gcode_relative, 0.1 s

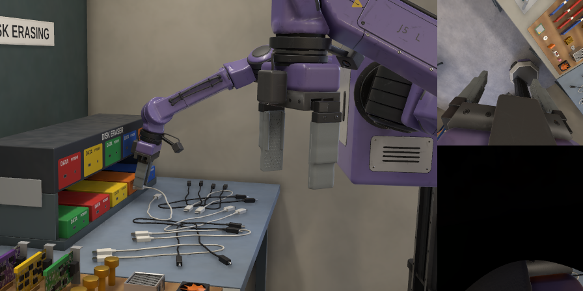R 620 -446 918, 23 -3 -97, -13 -99 0, 28. L 261 520 1160, 0 0 -100, 48 -88 0, 94. Base. Camera 318 1196 1292, 5 -99 -16, -100 -5 2

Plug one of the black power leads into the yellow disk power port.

T1 G91 G1 X-9.5 Y-1.9 Z6.5 A0.0 B0.0 C5.8 S27.8
